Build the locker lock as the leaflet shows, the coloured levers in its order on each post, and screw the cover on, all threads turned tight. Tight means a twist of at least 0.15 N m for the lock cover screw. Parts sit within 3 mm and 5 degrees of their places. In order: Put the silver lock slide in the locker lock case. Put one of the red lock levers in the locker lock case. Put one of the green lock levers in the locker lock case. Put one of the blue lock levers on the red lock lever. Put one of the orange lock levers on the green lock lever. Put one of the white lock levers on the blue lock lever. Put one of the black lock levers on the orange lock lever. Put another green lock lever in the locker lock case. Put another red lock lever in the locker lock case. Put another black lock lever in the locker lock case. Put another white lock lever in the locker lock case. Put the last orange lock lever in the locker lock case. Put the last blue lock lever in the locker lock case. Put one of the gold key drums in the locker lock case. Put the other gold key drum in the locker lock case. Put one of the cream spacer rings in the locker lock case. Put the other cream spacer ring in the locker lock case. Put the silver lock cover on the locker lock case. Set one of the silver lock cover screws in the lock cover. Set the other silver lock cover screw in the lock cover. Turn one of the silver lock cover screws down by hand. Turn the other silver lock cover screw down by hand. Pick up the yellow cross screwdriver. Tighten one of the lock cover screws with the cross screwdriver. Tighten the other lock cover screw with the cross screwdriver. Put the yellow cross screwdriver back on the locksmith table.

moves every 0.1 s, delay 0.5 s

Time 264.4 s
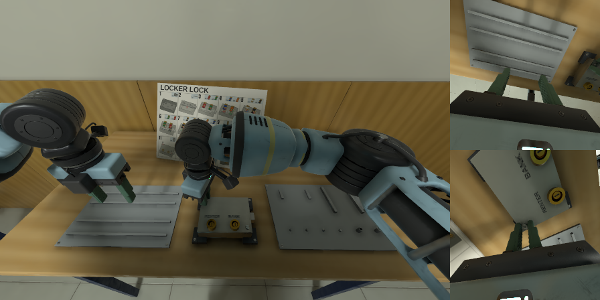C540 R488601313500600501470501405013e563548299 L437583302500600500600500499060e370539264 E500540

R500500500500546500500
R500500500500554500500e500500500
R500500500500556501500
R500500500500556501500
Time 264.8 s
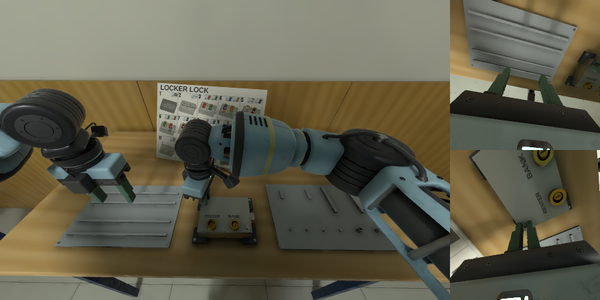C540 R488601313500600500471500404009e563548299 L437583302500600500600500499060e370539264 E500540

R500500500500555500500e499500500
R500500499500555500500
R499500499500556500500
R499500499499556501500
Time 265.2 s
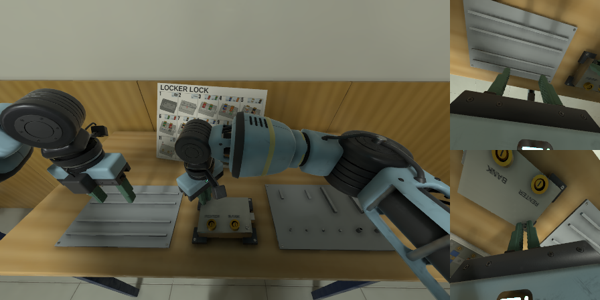C540 R488601313500600500417501444009e563549299 L437583302500600500600500499060e370539264 E500540

R499500499500555501500e500501500
R499500500500555500500
R499500500500556501500
R498500500500556501500e499501500
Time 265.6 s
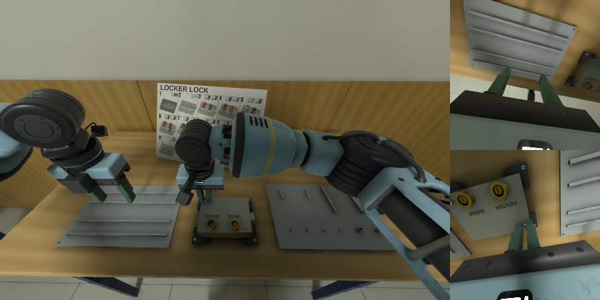C540 R488601313500600501401500513009e563549299 L437583302500600500600500499060e370539264 E500540

R498500500500555501500
R498500500500556501500
R498500500500556501500
R498500501500555501500e499500500
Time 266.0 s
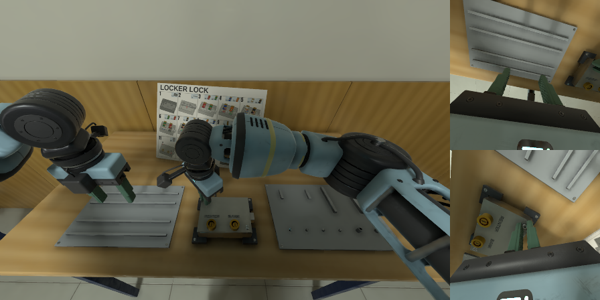C540 R488602313501600501444500583009e563550299 L437583302500600500600500499060e370539264 E500540

R498500501500556501500
R498500501500556501500
R499500501500555501500
R499500501500555501500e500503500
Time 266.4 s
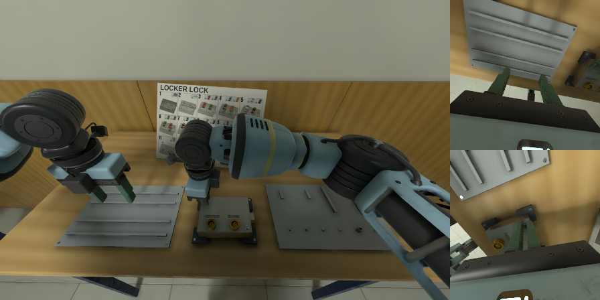C540 R488602313501600501525499597009e563552299 L437583302500600500600500499060e370539264 E500540

R499500501501556501500
R499500501501556501500
R499500501500556501500e501504499
R499500501500555500500
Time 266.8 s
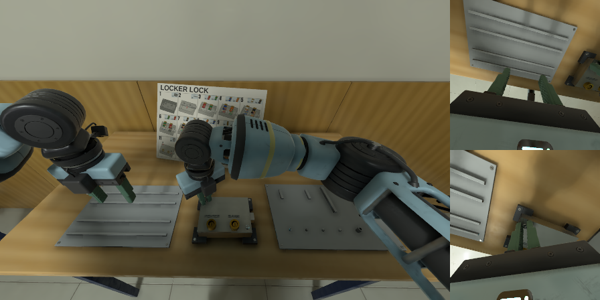C540 R488602313501600500593499537009e563554299 L437583302500600500600500499060e370539264 E500540

R500500501500555500500
R500500501500556501500e500504500
R500500501500550500500
R500500501500530500500
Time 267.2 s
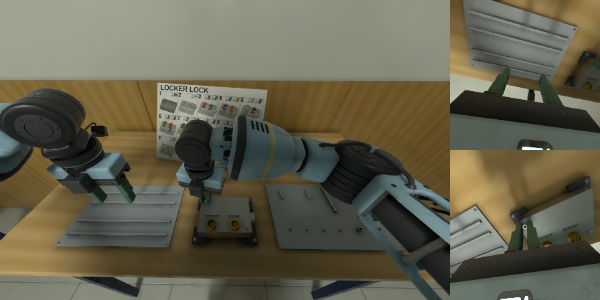C540 R488602313500600500594500465009e563555298 L437583302500600500600500499060e370539264 E500540

R500500501501510500500
hold
R500500501500500500500
hold
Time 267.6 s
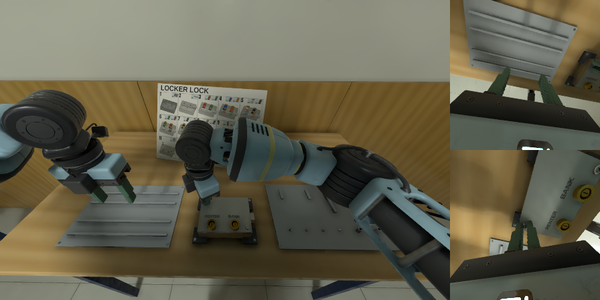C540 R488602313500600500537500407009e563557298 L437583302500600500600500499060e370539264 E500540

R500500501500499500510
R500500501500499500503
R500500500500494500500
R500500499500474500500
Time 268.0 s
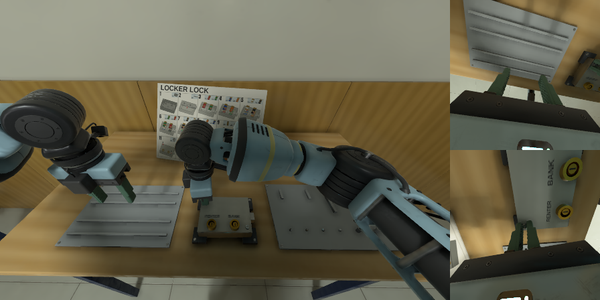C540 R488602313500600500510500401009e562557298 L437583302500600500600500499060e370539264 E500540

R500500500500455500500
R500500500500447500500e501493501
R500500500500445500500
R500500500501444500500
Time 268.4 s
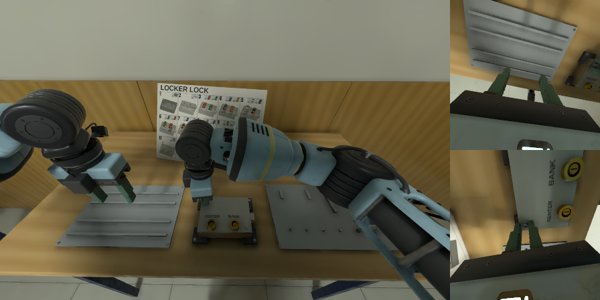C540 R488602313500600500512500401013e562557298 L437583302500600500600500499060e370539264 E500540

R500500500501444500500
R500500500500444499500e501495500
R500500501500445499500
R500500500500445500500
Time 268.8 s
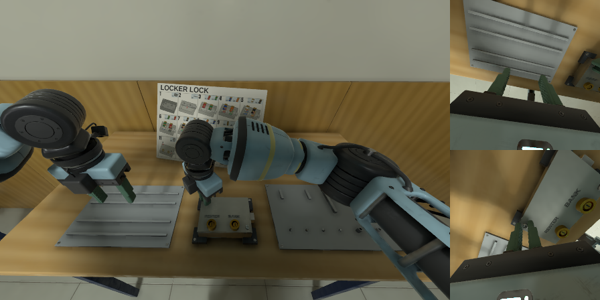C540 R488602313500600500578500437012e563555298 L437583302500600500600500499060e370539264 E500540

R500500500500445500500e500494501
R500500500500445500500
R500500500500444500500
R500500500500445500500
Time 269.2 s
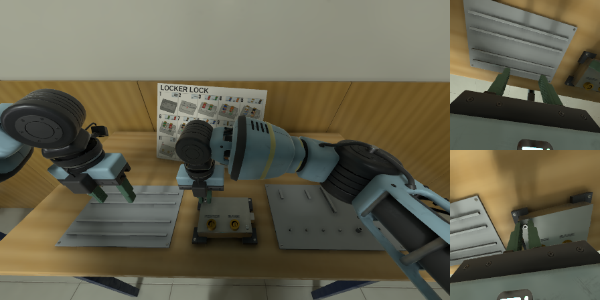C540 R488602313500600501600500506012e563554298 L437583302500600500600500499060e370539264 E500540

R500500500500445499500e500496500
R500500500501445499500
R500500500501444500500
R500500500500445500500e501497500
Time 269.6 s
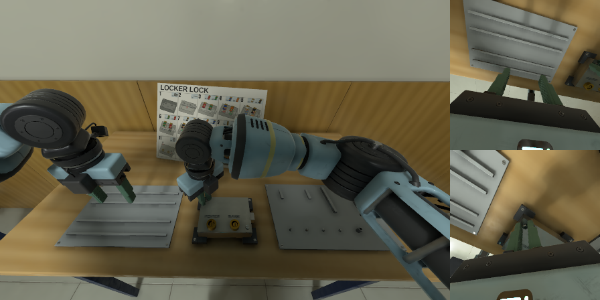C540 R488602313500600500562500578012e563552299 L437583302500600500600500499060e370539264 E500540

R500500500500445500500
R500500500500445500500
R500500500500445500500
R500500500500444499500e500495500
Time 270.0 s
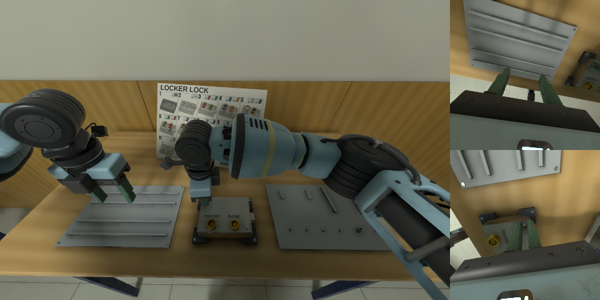C540 R488602313500600501473499596012e563551299 L437583302500600500600500499060e370539264 E500540

R500500500500444499500
R500500500500444500500
R500500500500444500500
R500500500500444500500e501497500
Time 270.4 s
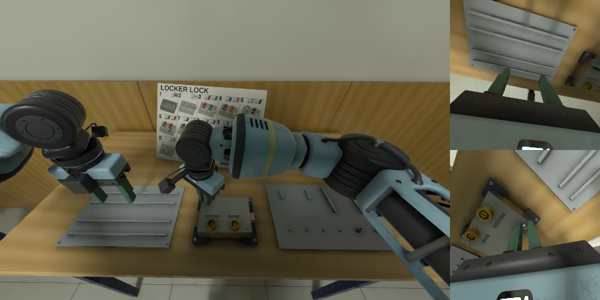C540 R488602313500600500411500545012e563551299 L437583302500600500600500499060e370539264 E500540

R500500500500445500500
R500499500500445500500
R500500500500450500500
R500500500500470500500
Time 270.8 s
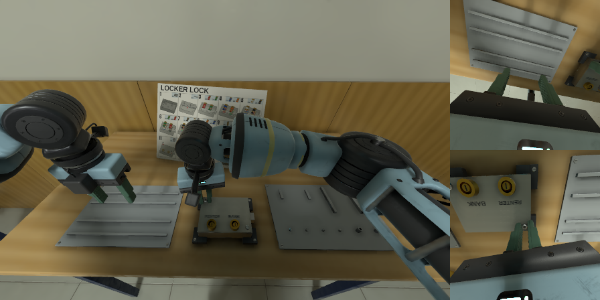C540 R488602313500600500404500473012e563550299 L437583302500600500600500499060e370539264 E500540

R500500500500490500487
hold
hold
hold
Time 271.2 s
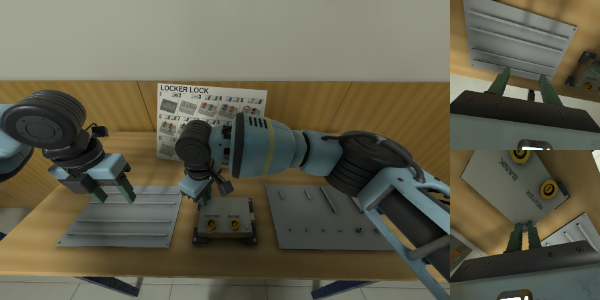C540 R488602313501600500455500411012e563549299 L437583302500600500600500499060e370539264 E500540

R500500500500505500500e501496500
R500500500500525501500e502497500
R500500500500546501500
R500500500500555500500
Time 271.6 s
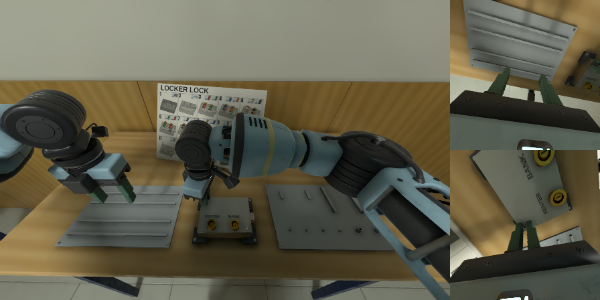C540 R488602313501600500471500404009e563550299 L437583302500600500600500499060e370539264 E500540

R500500500500555500500e500502500
R500500500500555500500
R499500500500556500500e499500500
R499500500500556500500
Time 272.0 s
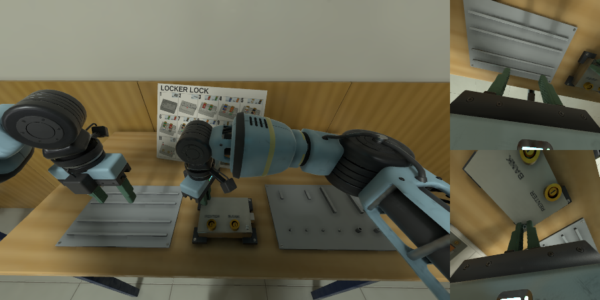C540 R488602313500600500439500421009e563549299 L437583302500600500600500499060e370539264 E500540

R499500500500556500500
R499500500500555501500e500501500
R499500500500556501500
R499500500500555501500
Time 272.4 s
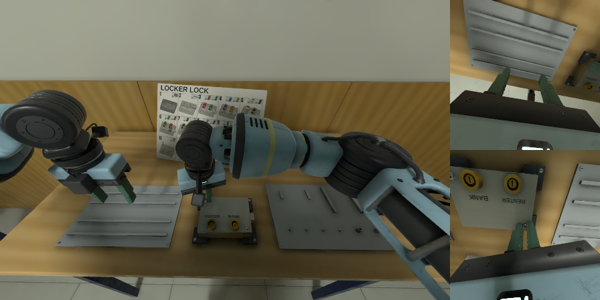C540 R488602313500600501400500492009e563550299 L437583302500600500600500499060e370539264 E500540

R499500500500555501500e500501500
R499500500500555501500
R499500500500555501500
R499500500500556500500e499502500
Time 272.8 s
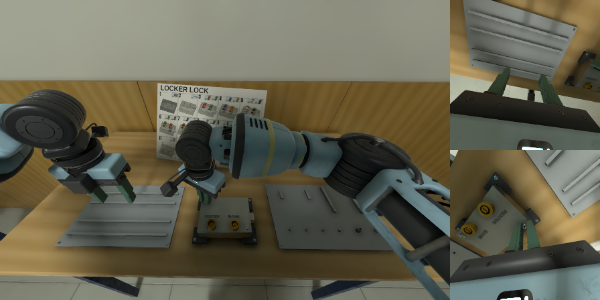C540 R488602313500600501421500561009e563550299 L437583302500600500600500499060e370539264 E500540

R499500500500556500500
R499500501500555501500
R499500501500555501500e500502500
R499500501500556501500
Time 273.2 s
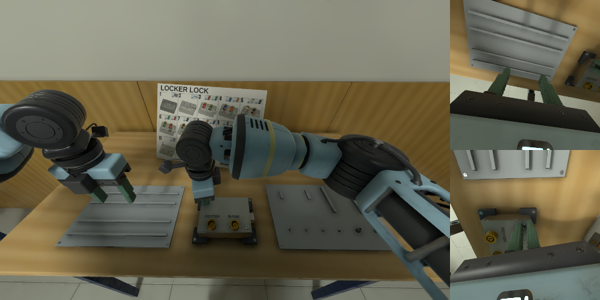C540 R488602313500600501492499600009e563551299 L437583302500600500600500499060e370539264 E500540

R499500501500556501500
R499500501500556501500
R499500501500555501500e500502500
R499500501500556500500
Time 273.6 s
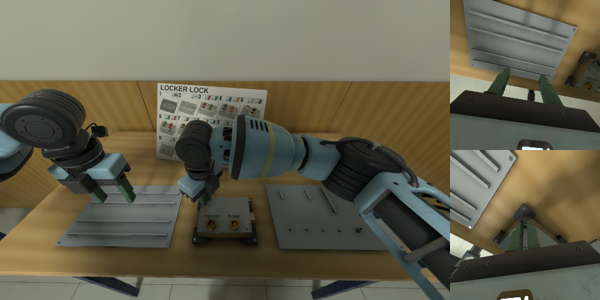C540 R488602313501600500569499572009e563553299 L437583302500600500600500499060e370539264 E500540

R499500501500556500500
R499500501501556500500e500503499
R499500501501556501500
R500500501500555501500
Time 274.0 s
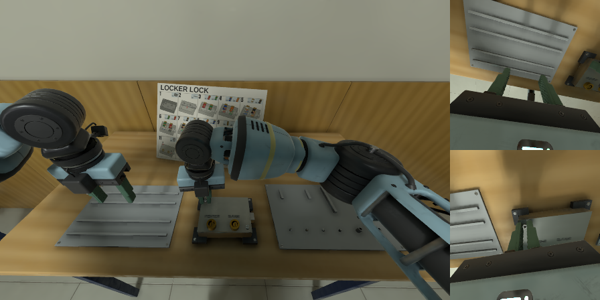C540 R488602313500600500599500486009e563554298 L437583302500600500600500499060e370539264 E500540

R500500501500550501500e500503500
R500500501500530500500
R500500501500510500500
hold
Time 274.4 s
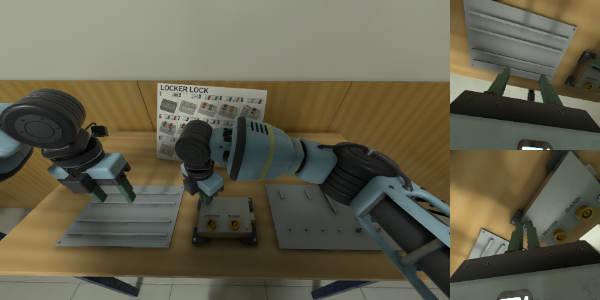C540 R488602313500600500555500417009e563556298 L437583302500600500600500499060e370539264 E500540

hold
R500500501501500500510
R500500501501500500504
R500500500500494500500
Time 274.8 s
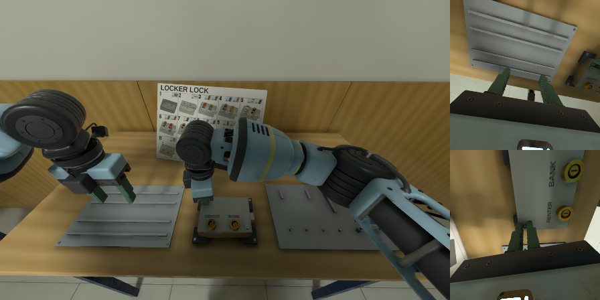C540 R488602313500600500511500401009e563557298 L437583302500600500600500499060e370539264 E500540

R500500499500474500500
R500500500500454499500
R500500500500446499500
R500500500500445500500e501494501
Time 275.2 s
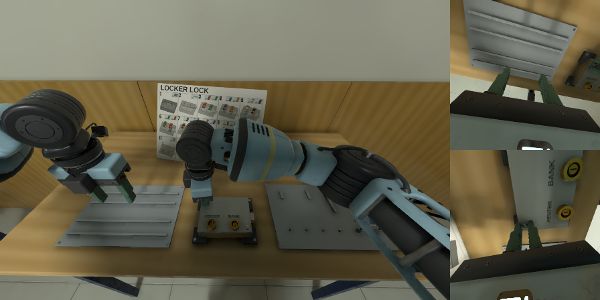C540 R488602313500600501511501401019e563557298 L437583302500600500600500499060e370539264 E500540

R500500500500444500500
R500500500500444500500
R500500500500445500500e501496500
R500500500500445500500
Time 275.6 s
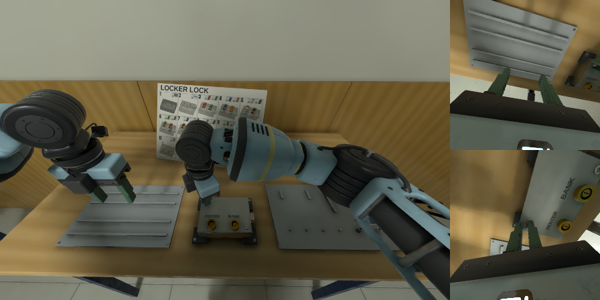C540 R488602313500600500555500416013e563557298 L437583302500600500600500499060e370539264 E500540

R500500500500444500500
R500500500500445500500e500495501
R500500500501444500500
R500500500501445500500
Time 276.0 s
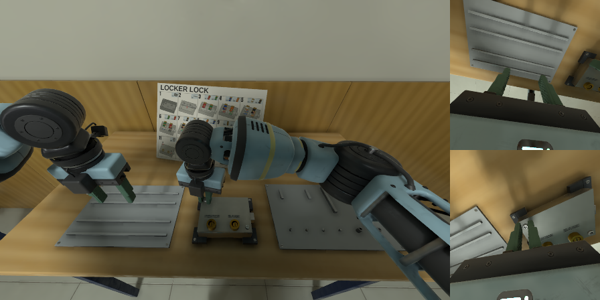C540 R488602313500600500599500485013e563555298 L437583302500600500600500499060e370539264 E500540

R500500500500445499500
R500500500500444499500e499495500
R500500500500444500500
R500500500500445500500
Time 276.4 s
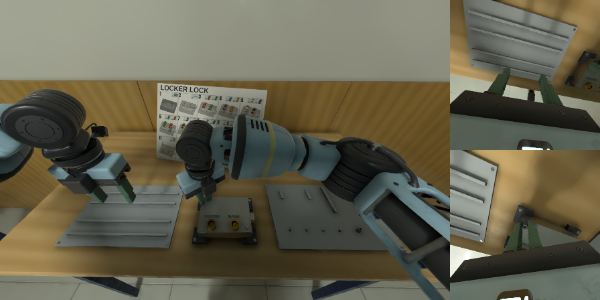C540 R488602313500600500577500563013e563553299 L437583302500600500600500499060e370538264 E500540

R500500500500445500500
R500499500500445500500e501496500
R500500500500445500500
R500500500501445500500
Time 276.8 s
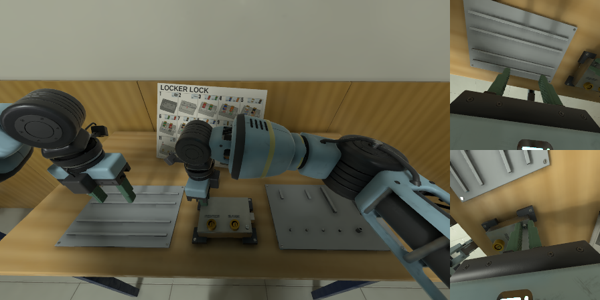C540 R488602313500600500494500600013e563551299 L437583302500600500600500499060e370539264 E500540

R500501500501444500500e501498500
R500500500500444500500
R500500500500445499500
R500500500500445500500e501498500
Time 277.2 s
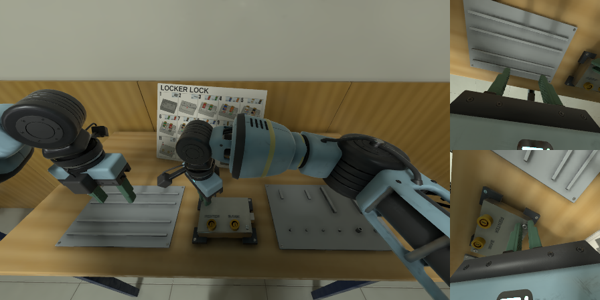C540 R488602313500600500429500570013e563551299 L437583302500600500600500499060e370539264 E500540

R500500500500445500500
R500499500500444500500
R500500500500444500500e501497500
R500500500500450500500
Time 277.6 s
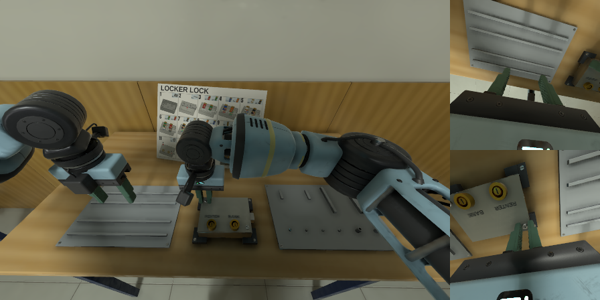C540 R488602313500600500400500493013e563550299 L437583302500600500600500499060e370539264 E500540

R500500500501471500500
R500500500500490500487
hold
hold
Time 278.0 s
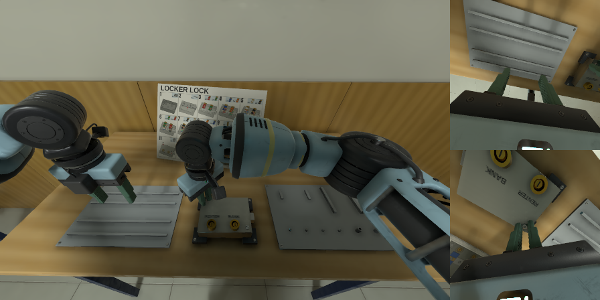C540 R488602313500600500438500421013e563550299 L437583302500600500600500499060e370539264 E500540

hold
R500500500500506500500
R500500500500526500500
R500500500500545500500
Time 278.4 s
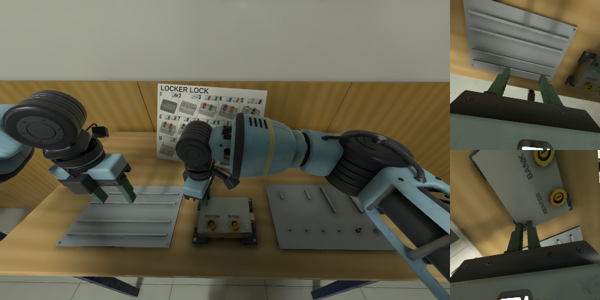C540 R488602313500600500471500404010e563549299 L437583302500600500600500499060e370539264 E500540

R500500500500554500500e501499500
R500500500500556500500
R500500500500556500500
R500500500500555500500
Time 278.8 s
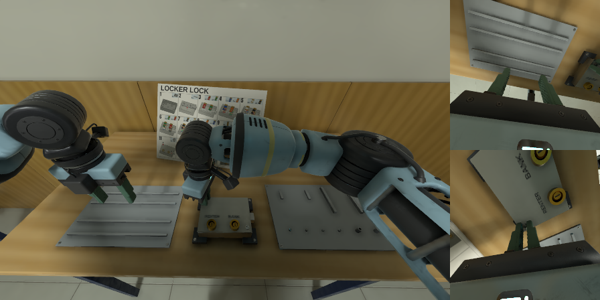C540 R488602313500600500463500407009e563549299 L437583302500600500600500499060e370539264 E500540

R499500500500556500500e500499500
R499500500500556500500
R499500500500555500500
R499500500500555500500
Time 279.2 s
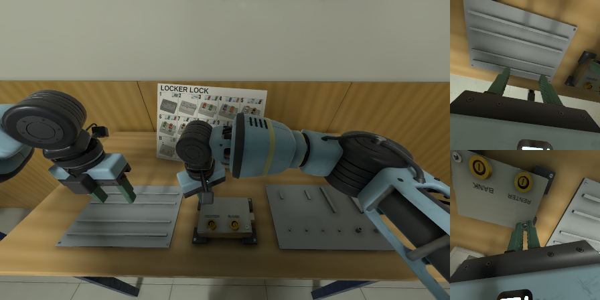C540 R488602313500600500407500462009e563549299 L437583302500600500600500499060e370539264 E500540

R499500500500556500500e500500500
R499500500500556501500
R499500500500556501500
R499500500500556500500
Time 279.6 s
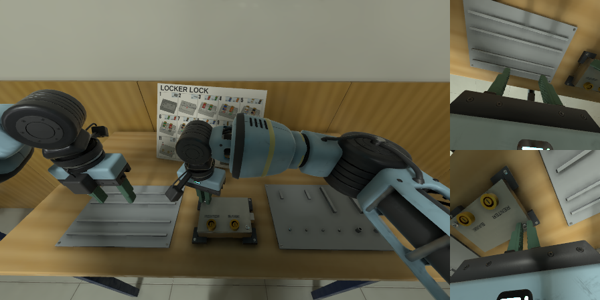C540 R488602313500600500410500544009e563550299 L437583302500600500600500499060e370539264 E500540

R499500500500555500500e499501500
R499500500500555501500
R499500501500556501500
R499500501500556500500e499502500
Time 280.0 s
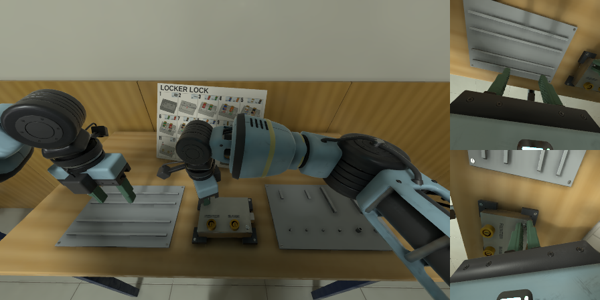C540 R488602313500600500472500596009e563551299 L437583302500600500600500499060e370539264 E500540

R499500501500555500500
R499500501500556500500
R499500501501556500500e501502499
R499500501501555501500
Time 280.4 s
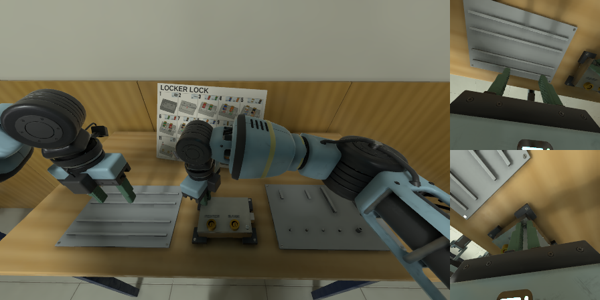C540 R488602313500600500562500579009e563553299 L437583302500600500600500499060e370539264 E500540

R499500501500555501500
R499500501500556500500e500503500
R499500501500556500500
R500500501500555500500
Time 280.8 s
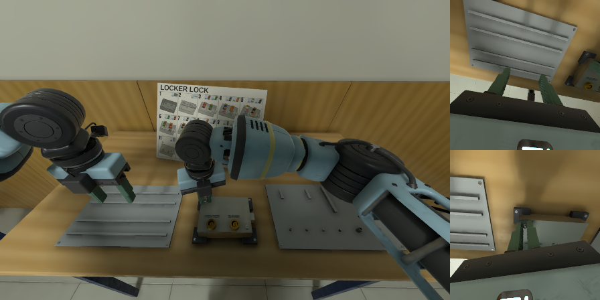C540 R488602313501600500599499517009e563554299 L437583302500600500600500499060e370539264 E500540

R500500501501556500500e501504499
R500500501501551500500
R500500501500530500500
R500500501500511500500
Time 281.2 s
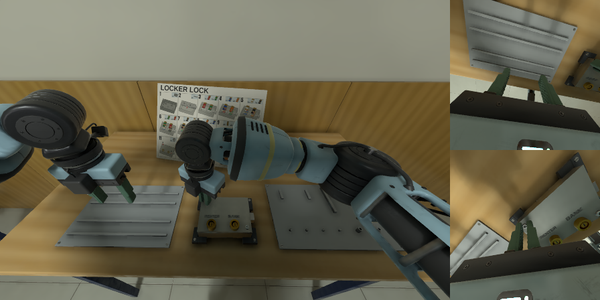C540 R488602313500600500579500438009e563555298 L437583302500600500600500499060e370539264 E500540

hold
hold
R500500500501499500510
R500500500501499500503
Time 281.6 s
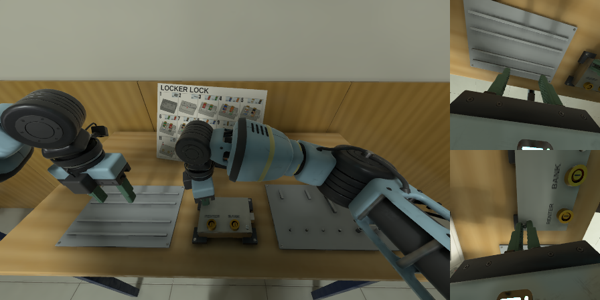C540 R488602313501600500515500401009e562557298 L437583302500600500600500499060e370539264 E500540

R500500500500494500500
R500500500500474500500
R500500500500455500500e502494501
R500501500500446500500
